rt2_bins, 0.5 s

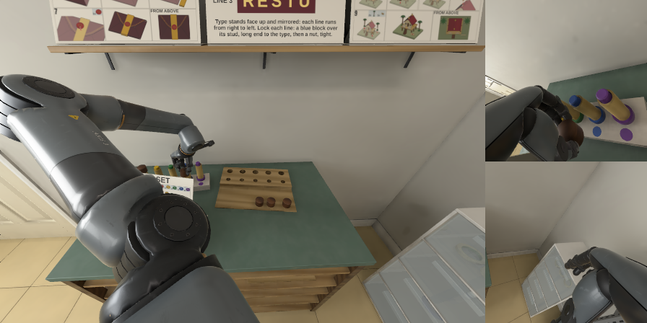R 543 -205 431, 0 0 -100, 100 0 0, 96, tips 17 -13 122, 29 106 123, 6 107 125, -18 107 121. L 245 678 157, -14 -2 -99, 18 -98 0, 31, tips 16 -25 123, 26 -72 124, 6 -72 124, -14 -42 56. Base. Head 52 37. Camera 103 68 636, 49 63 -60, 79 -62 0

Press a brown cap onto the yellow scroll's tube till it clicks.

0 128 128 128 128 128 128 0 128 128 128 128 128 128 128 128 128 128 128 128 82 195 166 124 144 128 213 128 128 128 128 128 128 128 128 128 128 128 128 128 128 128 128 128
